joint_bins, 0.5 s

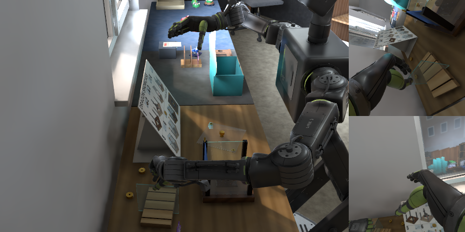R joints 94 59 -68 140 -141 67 -56, 455 -92 1278, 50 72 -48, 86 -36 35, 96, tips 15 -12 123, 21 106 124, 4 106 125, -13 107 122, -28 104 102. L joints 77 59 -93 78 136 -48 -113, 556 278 937, 49 -14 -86, 14 99 -8, 16, tips 15 -31 125, 23 -62 126, 6 -62 126, -10 -40 66, -21 -39 59. Torso joints 464. Camera 480 1144 1754, 1 -84 -54, -100 0 -2

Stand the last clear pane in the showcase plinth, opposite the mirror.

128 128 128 128 128 128 128 255 128 128 128 128 128 128 128 128 128 128 128 128 128 128 128 118 125 130 123 128 132 121 42 128 128 128 128 128 128 128 128 128 128 128 128 128 128 128 128
